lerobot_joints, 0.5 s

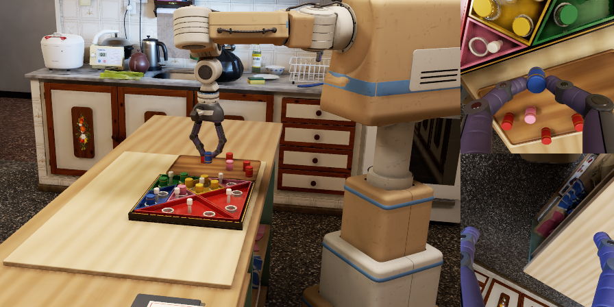R joints 125 1 -105 78 -84 36 74, 400 -89 1172, 0 0 -100, 0 100 0, 126, tips 0 -74 146, 0 74 147. L joints 96 77 -113 118 -74 -7 -12, 270 445 941, 0 -1 -100, 79 61 -1, 17, tips 0 16 146, 0 -17 146. Torso joints 594. Base. Camera -1087 1093 1430, 84 -45 -31, -46 -89 3
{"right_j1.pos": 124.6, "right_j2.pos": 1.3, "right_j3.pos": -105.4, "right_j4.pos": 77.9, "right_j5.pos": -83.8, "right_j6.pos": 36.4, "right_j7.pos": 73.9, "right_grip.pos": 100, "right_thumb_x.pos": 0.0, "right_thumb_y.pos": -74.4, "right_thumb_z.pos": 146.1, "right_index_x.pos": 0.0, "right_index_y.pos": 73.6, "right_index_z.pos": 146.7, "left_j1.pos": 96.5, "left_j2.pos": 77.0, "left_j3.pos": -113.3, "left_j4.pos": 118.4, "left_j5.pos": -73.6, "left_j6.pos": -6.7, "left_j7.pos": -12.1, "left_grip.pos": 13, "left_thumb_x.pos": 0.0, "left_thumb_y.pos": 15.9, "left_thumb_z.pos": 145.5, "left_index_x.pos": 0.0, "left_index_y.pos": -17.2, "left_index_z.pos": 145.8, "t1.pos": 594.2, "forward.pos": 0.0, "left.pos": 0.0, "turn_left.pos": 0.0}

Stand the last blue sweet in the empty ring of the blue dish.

{"right_j1.pos": 124.6, "right_j2.pos": 1.2, "right_j3.pos": -105.6, "right_j4.pos": 77.7, "right_j5.pos": -83.8, "right_j6.pos": 36.4, "right_j7.pos": 73.7, "right_grip.pos": 100, "right_thumb_x.pos": 0.0, "right_thumb_y.pos": -74.4, "right_thumb_z.pos": 146.1, "right_index_x.pos": 0.0, "right_index_y.pos": 73.6, "right_index_z.pos": 146.7, "left_j1.pos": 95.6, "left_j2.pos": 96.9, "left_j3.pos": -109.5, "left_j4.pos": 101.0, "left_j5.pos": -76.0, "left_j6.pos": -3.3, "left_j7.pos": -44.1, "left_grip.pos": 2, "left_thumb_x.pos": 0.0, "left_thumb_y.pos": 9.6, "left_thumb_z.pos": 143.2, "left_index_x.pos": 0.0, "left_index_y.pos": -5.5, "left_index_z.pos": 141.6, "t1.pos": 594.3, "forward.pos": -0.1, "left.pos": 0.0, "turn_left.pos": 0.0}
